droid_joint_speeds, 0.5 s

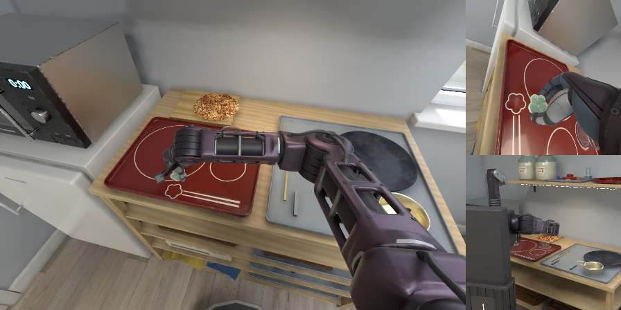R joints 71 19 -84 101 43 -70 54, 503 79 905, 0 0 -100, 86 51 0, 36, tips 13 14 105, 18 63 105, 3 61 105, -10 56 102, -23 58 92. Torso joints 661. Base. Head -10 48. Camera 129 -15 1380, 65 -11 -75, -17 -98 0

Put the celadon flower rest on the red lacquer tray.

[-0.21, -0.15, -0.10, -0.25, -0.24, 0.17, 0.03, 0.74, 0.000, 0.000, 0.000, 0.000, 0.000, 0.000, 0.000, 0.000, 0.000, 0.000, 0.000, 0.000, 0.000, 0.000, 0.000, 0.001, 0.000, 0.000, 0.000, 0.00, 0.00]
